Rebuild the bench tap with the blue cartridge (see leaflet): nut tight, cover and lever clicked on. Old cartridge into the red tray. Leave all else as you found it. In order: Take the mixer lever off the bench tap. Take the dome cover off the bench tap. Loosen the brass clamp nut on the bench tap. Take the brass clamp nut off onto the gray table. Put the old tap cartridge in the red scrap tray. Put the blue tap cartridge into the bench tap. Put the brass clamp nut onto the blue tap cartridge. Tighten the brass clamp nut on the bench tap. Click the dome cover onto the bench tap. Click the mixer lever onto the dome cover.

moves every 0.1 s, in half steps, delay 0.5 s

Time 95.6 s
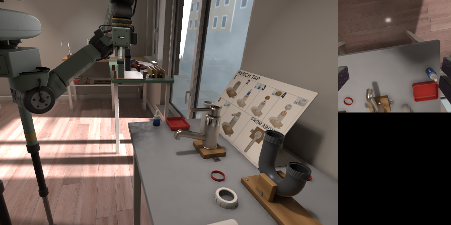C521 R460534423500600500487500599120e421516492

hold
R500494500
R500480500e500482500
R500464500e500464500
R500454500e500456500
R500452500e500456498
R500458500e500458498
R500470498e500464504
Re500480504
R500498500
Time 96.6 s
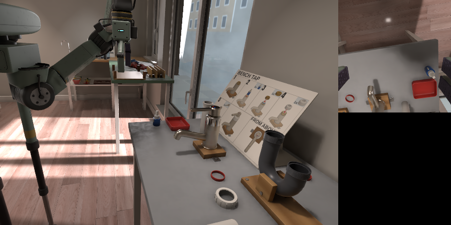C521 R460527423500600500487500599120e421510492

hold
hold
hold
B501500500
B509496500
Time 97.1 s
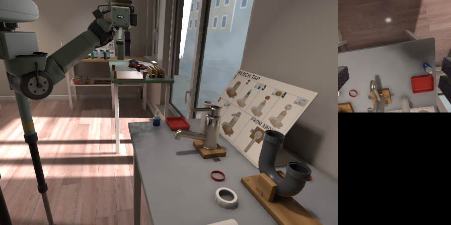C521 R460521423500600500487500599120e422503492

B523491500
B536485500
B542483500
B539484501
B529489501
B513495500
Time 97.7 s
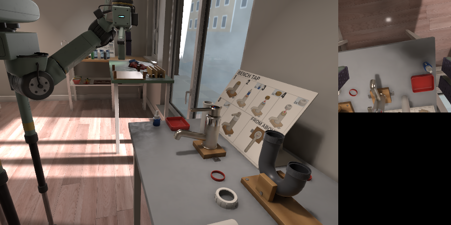C521 R463520422501600500487500599120e426503491

hold
hold
hold
hold
hold
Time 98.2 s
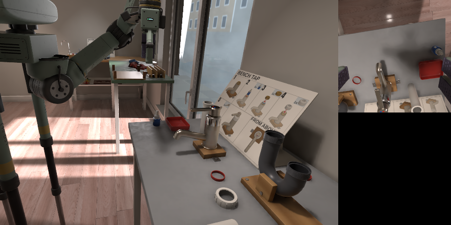C521 R483521417499600500487500599120e444503487

hold
R516504500500498500460
R536508502500498500460
R563512503500496500460
R585516504500492500460
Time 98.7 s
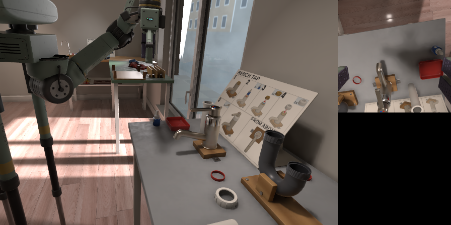C521 R481521417500600500487500599120e443503487

R603520506500490500460
R611522505500492498460
R618524506500492498468
R618524506500490498500
R611524505500490496500
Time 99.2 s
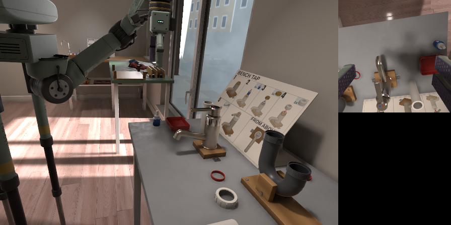C521 R497524418499600500483500598093e449504483

R603526506502492496500
R579528505502494496500
R557530501502494496500
R532526500
R514520500500498498500
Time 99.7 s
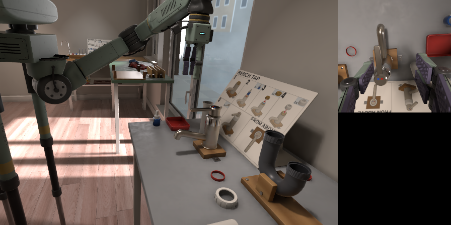C521 R525529419499600499475500597057e462508470

R504510502
hold
hold
hold
R505518491500500500497
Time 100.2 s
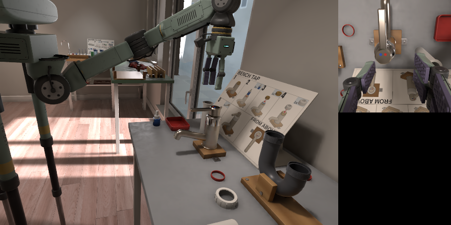C521 R538537420499600500471500596057e468512463

R508540483
R513564476
R515574474
R512568480
R505550491
R500534498
